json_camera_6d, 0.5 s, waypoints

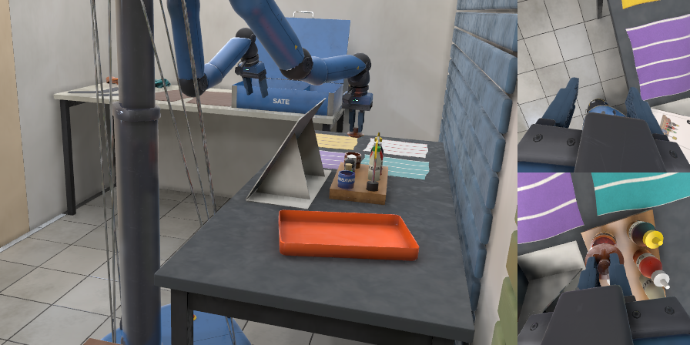R 338 -155 1905, 3 90 44, 93 13 -34, 18. L -6 -314 2156, 19 83 53, 75 22 -62, 68. Base. Camera 568, 4 -96 -29
{"right": {"position": [0.338, -0.155, 1.905], "rotation": [0.362, -0.418, 0.834, 0.932, 0.132, -0.338], "gripper": 0.018}, "left": {"position": [-0.006, -0.314, 2.156], "rotation": [0.630, -0.515, 0.581, 0.753, 0.221, -0.620], "gripper": 0.068}, "base": [0.000, 0.000, 0.000]}

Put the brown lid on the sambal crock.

{"right": {"position": [0.337, -0.138, 1.911], "rotation": [0.361, -0.422, 0.831, 0.932, 0.131, -0.338], "gripper": 0.013}, "left": {"position": [-0.006, -0.314, 2.156], "rotation": [0.630, -0.515, 0.581, 0.753, 0.221, -0.620], "gripper": 0.068}, "base": [0.000, 0.000, 0.000]}
